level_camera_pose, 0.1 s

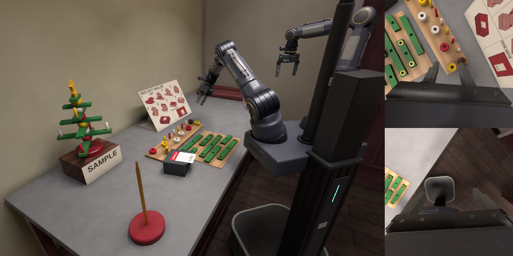R 572 280 1268, 0 100 0, 96 0 28, 110. L 43 468 1298, -45 86 -23, -45 1 89, 46. Base. Camera 656, -1 45 89, 100 1 0
R643570567500600500596500528110 L511617574455586477455501589046 B500500500

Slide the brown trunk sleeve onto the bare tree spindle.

L507622577447583483470500595046
